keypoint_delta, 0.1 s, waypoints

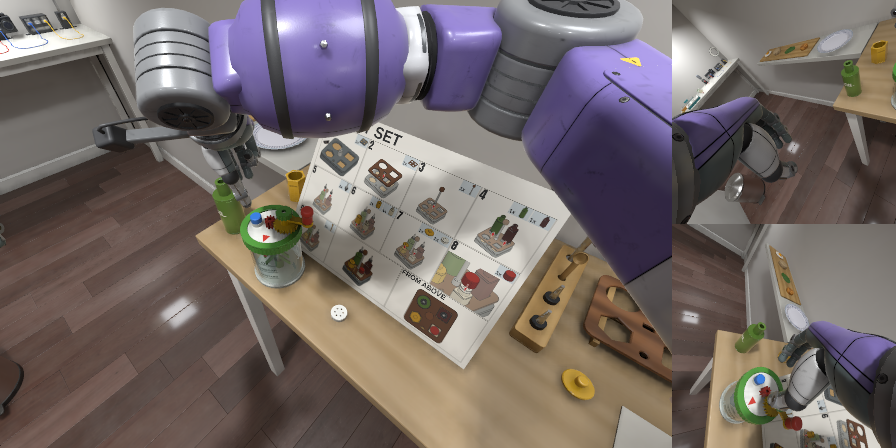R -140 289 361, 13 99 3, -26 0 97, 49, tips 15 15 124, 24 79 126, 7 79 126, -10 40 66. L -402 265 210, 0 100 0, 29 0 -96, 28, tips 15 -25 124, 24 -68 125, 6 -68 125, -10 -41 66. Base. Head -12 46. Camera 1418, 0 72 69, 100 0 0

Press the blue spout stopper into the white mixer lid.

R512471459499500496497500504t500499500i500501500m500500500r500500498 L500500500502500495500500504t500500500i501500500m500500500r500500500 B500500500 E501500
